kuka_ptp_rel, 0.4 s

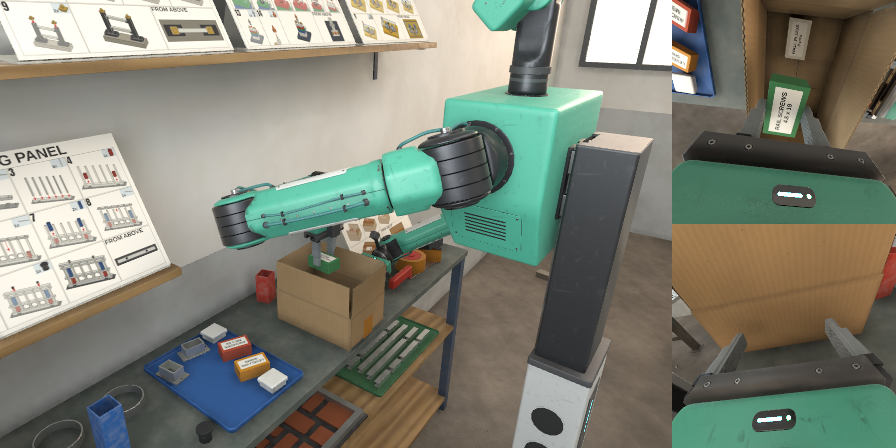R joints 30 34 -64 67 142 -57 63, 522 -96 865, -3 98 -22, 100 3 0, 110. L joints 70 29 -91 106 70 -85 77, 512 73 1021, 0 0 -100, -1 -100 0, 47. Torso joints 836. Base. Camera -259 976 1619, 58 -72 -39, -78 -63 1

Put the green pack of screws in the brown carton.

R: PTP_REL {A1 0.00, A2 0.04, A3 0.01, A4 0.05, A5 0.01, A6 -0.01, A7 0.02}
L: PTP_REL {A1 -5.82, A2 -4.39, A3 -2.60, A4 -8.21, A5 -5.49, A6 4.93, A7 1.08}
L: GRIP(41.6)
